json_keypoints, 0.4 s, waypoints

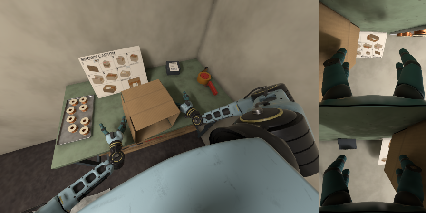R 463 -350 93, 98 5 -19, -5 100 1, 112, tips 19 -66 131, 19 66 131, -19 66 131, -19 -66 131. L 480 85 94, 97 -12 -19, 12 99 -1, 112, tips 19 66 131, 19 -66 131, -19 -66 131, -19 66 131. Base. Head -28 57. Camera 114 -34 695, 48 -25 -84, -46 -89 0
{"right": {"points": [344.9, -355.9, 116.3, 465.7, -415.8, 92.5, 459.6, -284.3, 94.4], "thumb": [19.1, -65.7, 130.7], "index": [18.6, 65.7, 131.2], "middle": [-18.6, 65.7, 130.9], "ring": [-18.6, -66.3, 130.8]}, "left": {"points": [362.6, 99.2, 116.6, 487.4, 150.2, 92.9, 471.7, 19.4, 94.8], "thumb": [18.6, 65.9, 130.9], "index": [18.6, -65.6, 131.1], "middle": [-18.6, -66.4, 131.3], "ring": [-18.6, 66.2, 131.2]}, "base": [0.0, 0.0, 0.000], "head": [-0.483, 0.995]}

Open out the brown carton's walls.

{"right": {"points": [345.4, -338.4, 115.6, 466.2, -398.3, 91.6, 460.0, -266.8, 93.5], "thumb": [19.1, -65.9, 130.6], "index": [18.6, 66.5, 130.7], "middle": [-18.6, 66.6, 130.9], "ring": [-18.6, -66.3, 130.9]}, "left": {"points": [361.9, 80.2, 116.2, 486.8, 131.0, 92.3, 470.9, 0.3, 94.3], "thumb": [18.6, 66.3, 131.5], "index": [18.6, -67.5, 130.2]}, "base": [0.0, 0.1, 0.000]}
